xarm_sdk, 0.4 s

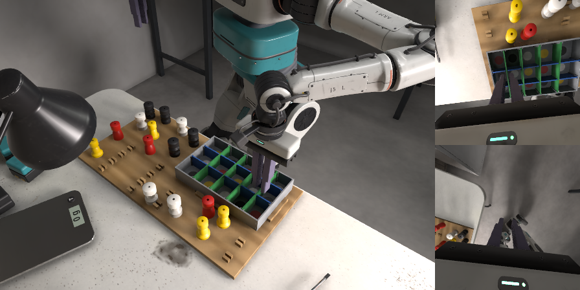R 319 -269 210, 0 0 -100, -84 -54 0, 24. L 304 438 71, 0 0 -100, 36 -93 0, 13. Base. Camera 637 828 669, -36 -64 -68, -87 49 -1
right.set_servo_cartesian([318.6, -269.0, 209.7, 179.9, 0.2, -57.3])
right.set_gripper_position(157)
left.set_servo_cartesian([303.8, 438.2, 70.7, -179.9, -0.1, 21.0])
left.set_gripper_position(85)
base.move(0.0, 0.0, 0.0)

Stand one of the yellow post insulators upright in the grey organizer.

right.set_servo_cartesian([318.4, -268.9, 209.9, 179.9, 0.2, -57.3])
left.set_servo_cartesian([343.2, 441.6, 101.1, -180.2, 0.2, 35.2])
left.set_gripper_position(232)
